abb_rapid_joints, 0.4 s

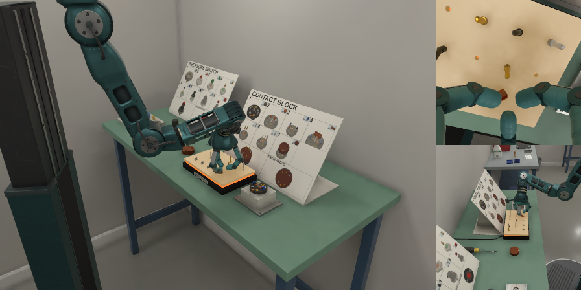R joints -10 12 96 42 -109 96, 420 129 57, 0 0 -100, 31 -95 1, 19, tips 0 -18 137, 15 9 136, -16 9 137. Torso joints 811. Base. Camera 289 -900 650, 10 90 -43, 99 -11 -1
MoveAbsJ [-9.8,12.5,95.6,42.0,-109.0,95.6], vmax, fine, tool0;
g_MoveTo 19.1;
Set_thumb [0.0,-17.7,136.6];
Set_index [15.4,8.9,136.4];
Set_middle [-15.7,9.0,136.9];
Set_torso [811.0];
Set_base [0.0,0.0,0.0];

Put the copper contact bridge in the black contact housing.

MoveAbsJ [-10.4,11.7,93.4,41.5,-106.9,93.5], vmax, fine, tool0;
g_MoveTo 19.0;
Set_index [15.3,9.3,136.3];
Set_middle [-15.7,9.2,136.4];
